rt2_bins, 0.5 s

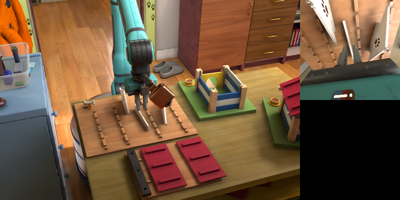R 553 -149 75, -1 1 -100, 13 99 1, 17. Camera 1525 -630 839, -73 39 -56, 47 88 -1

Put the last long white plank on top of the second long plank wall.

0 128 128 122 128 128 128 216
